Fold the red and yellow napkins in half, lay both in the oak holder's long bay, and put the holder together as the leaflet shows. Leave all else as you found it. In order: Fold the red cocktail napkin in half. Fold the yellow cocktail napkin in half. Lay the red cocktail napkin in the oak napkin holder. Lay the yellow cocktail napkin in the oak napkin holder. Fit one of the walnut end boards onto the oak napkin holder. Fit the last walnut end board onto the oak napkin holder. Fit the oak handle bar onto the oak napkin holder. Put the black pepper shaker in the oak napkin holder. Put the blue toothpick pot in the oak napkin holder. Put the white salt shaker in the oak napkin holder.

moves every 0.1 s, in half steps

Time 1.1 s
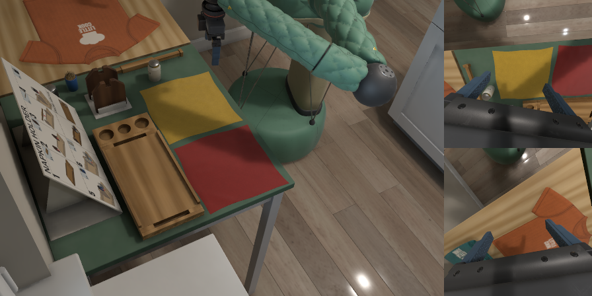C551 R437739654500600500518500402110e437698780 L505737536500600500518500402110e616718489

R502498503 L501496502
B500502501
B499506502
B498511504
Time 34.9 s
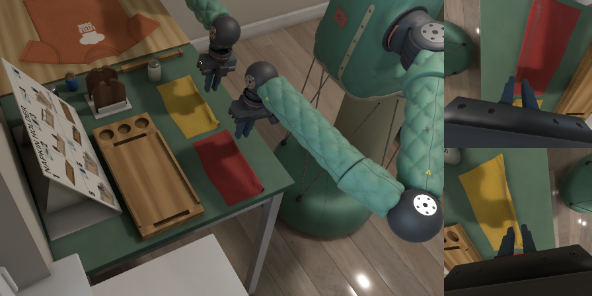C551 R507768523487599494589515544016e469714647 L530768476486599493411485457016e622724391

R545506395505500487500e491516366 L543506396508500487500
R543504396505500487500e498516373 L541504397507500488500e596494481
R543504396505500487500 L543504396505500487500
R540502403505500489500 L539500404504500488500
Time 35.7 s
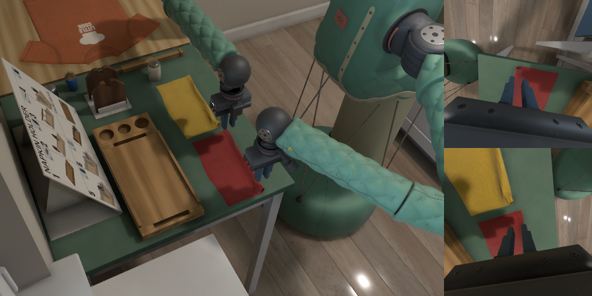C551 R519770491499600500590500544016e470718607 L542770444499600500410500456016e654722385

hold
hold
hold
hold
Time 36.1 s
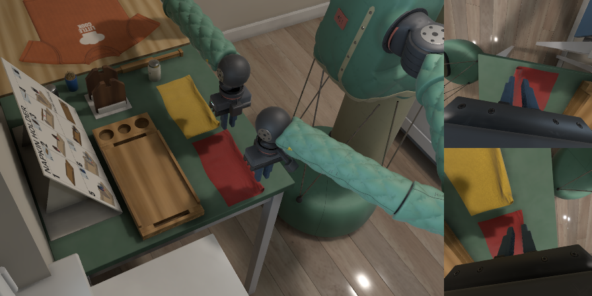C551 R519770491500600500590500544016e470719606 L543770444500600500410500456016e654722385

R502498503
R501498504
R500498507 L497496507
R500498507
hold
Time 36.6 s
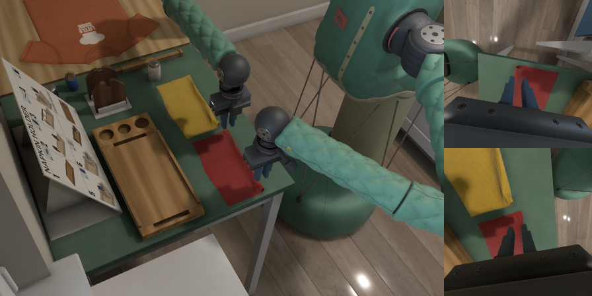C551 R519770491500600500590500544016e470719607 L542770445500600500410500456016e653722385

hold
hold
R502516503500500500522 L501516504500500500522
R503534505 L498534504
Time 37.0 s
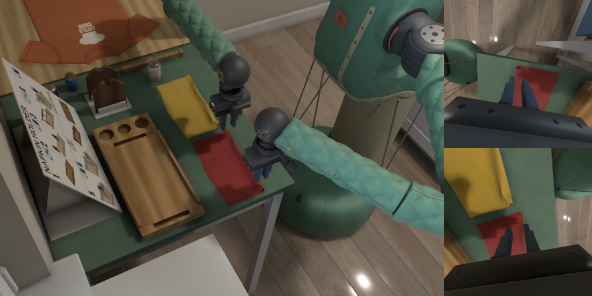C551 R519773492500600500590500544035e470719607 L542772445500600500410500456018e653722385

R503546505500498500500e502524496 L498546504500498500500
R505546504 L499548503e494516502
R502538503 L501540502
R501524502 L500524500
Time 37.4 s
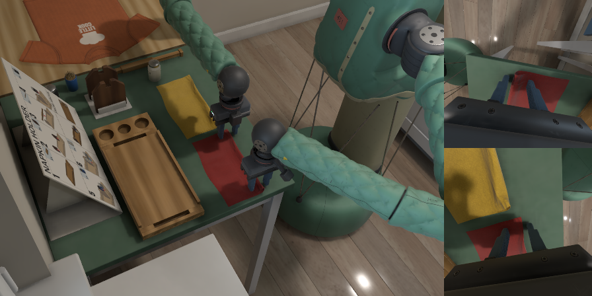C551 R520782492500600500589500545038e470723607 L542782445500600500410500455038e653725386

R496514501 L494512499
R489504498 L488504496
R484502494 L484502494
R483502492 L483502492
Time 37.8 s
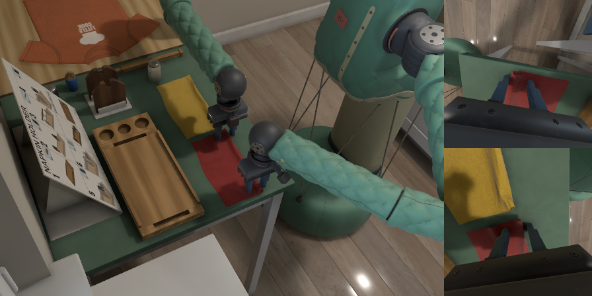C551 R518783491500600500589500545038e470724607 L539782444500600500410500455038e651726386

R489502495
R494502499
hold
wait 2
R501502502500500500462 L498500504500500500490
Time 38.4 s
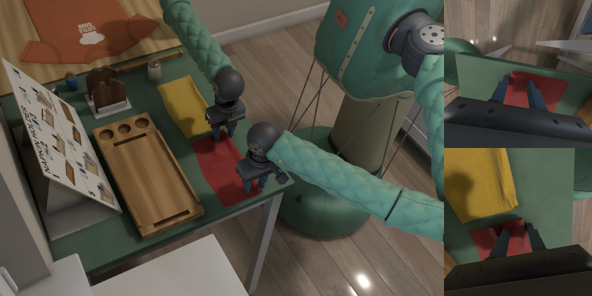C551 R517783490500600500589500545038e470724607 L538782443499600500410500455038e651726386

R500502500 L498500504500500500490
L498500504500500500490
L501500504500500500490
L502502503500500500490
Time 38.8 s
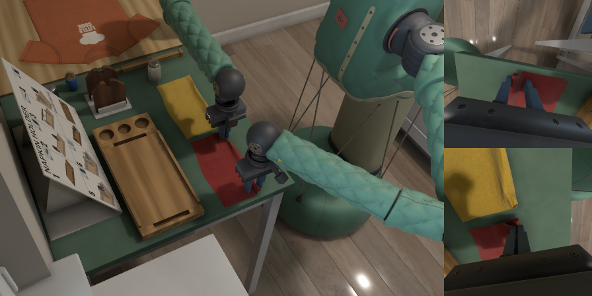C551 R517782490500600500589500545003e470724607 L538783444499600500410499456020e650726386

R498508501 L499500503502500499490
L501500502501500497491
L502500503499500498491
L502502503500500500491
